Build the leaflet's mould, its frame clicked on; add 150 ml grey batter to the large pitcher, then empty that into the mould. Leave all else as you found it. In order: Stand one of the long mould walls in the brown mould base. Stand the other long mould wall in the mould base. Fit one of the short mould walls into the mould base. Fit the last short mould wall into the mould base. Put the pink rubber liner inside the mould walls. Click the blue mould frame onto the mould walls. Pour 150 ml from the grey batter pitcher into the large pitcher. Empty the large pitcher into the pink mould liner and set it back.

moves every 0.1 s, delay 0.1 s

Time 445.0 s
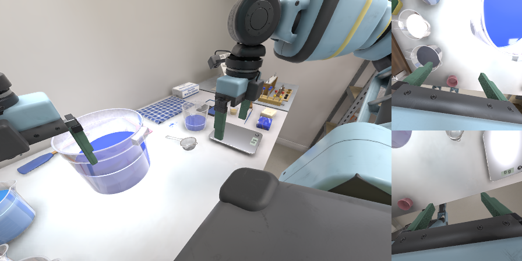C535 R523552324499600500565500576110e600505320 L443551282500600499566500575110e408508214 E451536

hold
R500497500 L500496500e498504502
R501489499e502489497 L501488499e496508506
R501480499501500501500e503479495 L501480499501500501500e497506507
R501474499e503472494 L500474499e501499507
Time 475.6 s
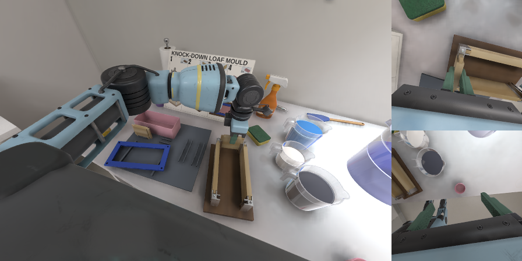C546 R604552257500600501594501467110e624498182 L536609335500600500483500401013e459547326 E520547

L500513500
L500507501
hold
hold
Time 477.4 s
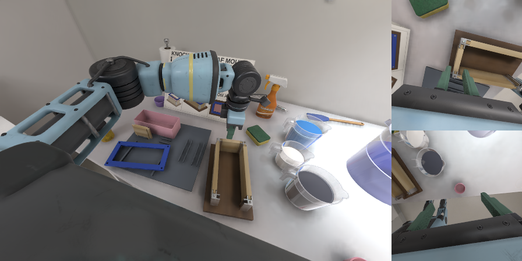C546 R604552257500600501594501467110e624498183 L527597337500600500482500402028e450540328 E520547

L448497513500502500500e450497503
L447500512500502500500e449500500
L447500513500502500500e450500496
L447501513499502500500e452502493
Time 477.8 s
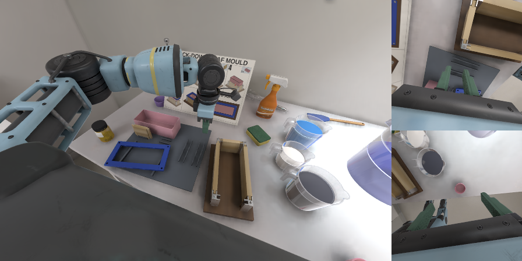C546 R604552257500600501594501467110e624498182 L504597342501600500479500402028e428539328 E520547

L447499513500503500500e453501490
L446501513500503501500e455502488
L447501513500502501500e457502486
L447501513500502500500e459502483
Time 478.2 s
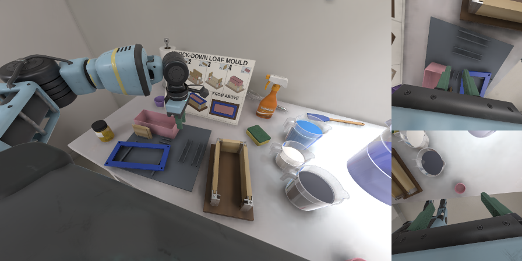C546 R604552257500600501594501467110e624498182 L481596348501600500475500403028e407540322 E520547

L447503512500502500500e461503481
L447505512500502501500e464503480
L447510511499502501500e468505480
L448512511500502500500
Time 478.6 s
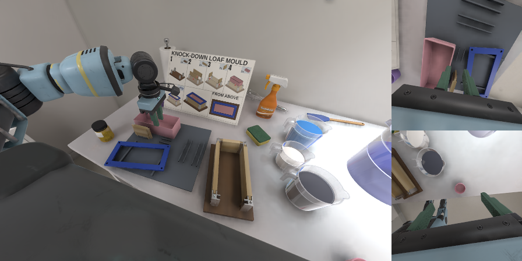C546 R604552257500600501594501467110e624498182 L457599353500600499472500404028e391542313 E520547

L451514510500502500500
L463516507
L477515505500501501500
L489510503
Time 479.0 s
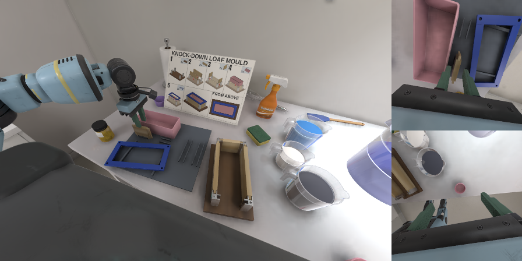C546 R604552257500600501594501467110e624498182 L441606357500600499470500405028e382545307 E520547

hold
hold
hold
L501505500
L501511500500500499500
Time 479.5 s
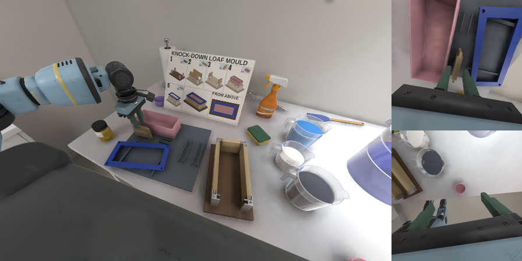C546 R604552257500600501594501467110e624498182 L440607357500600500470500405028e382545306 E520547

L500516500
L500518500
L500515500
L500510500
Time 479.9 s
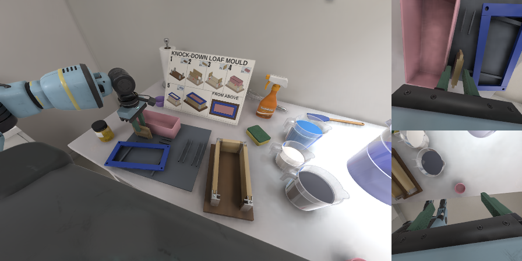C546 R604552257500600501594500467110e624498182 L440614357501600499470500405028e382548306 E520547

L500504500
hold
L500500500500500500472
hold
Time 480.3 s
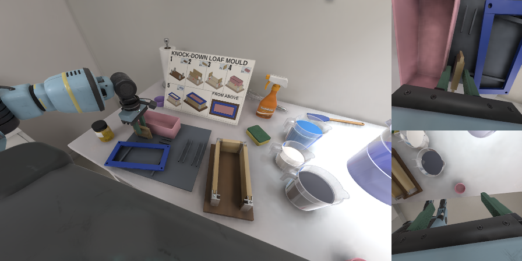C546 R604552257500600501594501467110e624498182 L440615357501600499470500405027e382548307 E520547

hold
hold
hold
hold
L501493499
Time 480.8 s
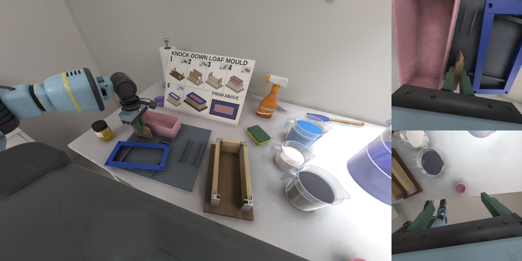C546 R604552257500600501594501467110e624498182 L440615357501600499470500405013e382548307 E520547

L503486497
L513479489e501491501
L524476479500499500500e504490504
L533477471e507491506
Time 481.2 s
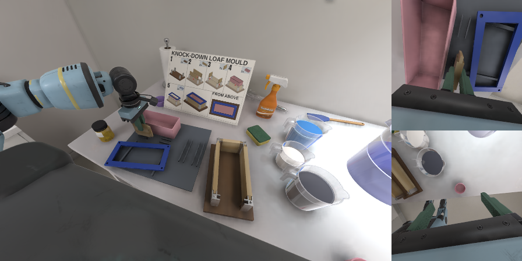C546 R604552257500600501594500467110e624498182 L446607352501600500470500404013e383545307 E520547

L537480467500498500500
L539478467500498500500
L539480466499498500500
L539479466499498500500
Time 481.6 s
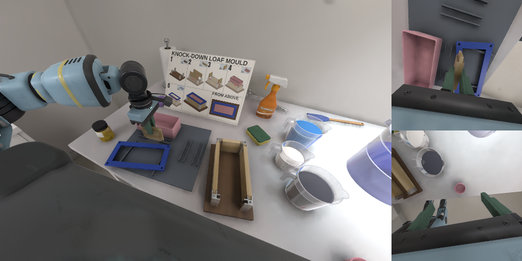C546 R604553257500600501594500467110e624498183 L462598338501600500473500404013e389542312 E520547

L539480466499498500500e525489517
L539481466500498499500e529487517
L539483466e533488517
L540487466499498500500e537488517
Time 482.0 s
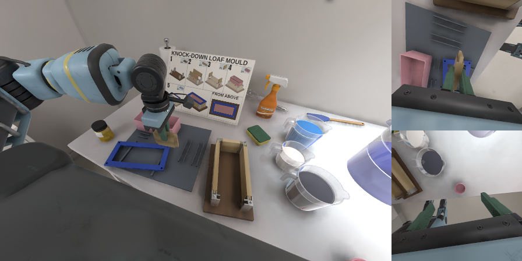C546 R604552257500600501594500467110e624498182 L479589322501600500476500403013e401537319 E520547

L540492465499498500500e541489516
L541497464500498499500
L542501464500498499500
L542503464
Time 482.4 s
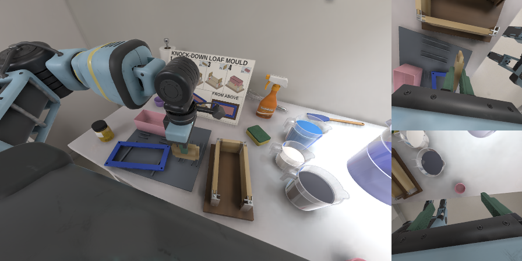C546 R604552257500600501594500467110e624498182 L497588307501600500479500402013e422533326 E520547

L542504464499498500500
L542504464e556494502
L541504464500498499500
L540504465500498499500
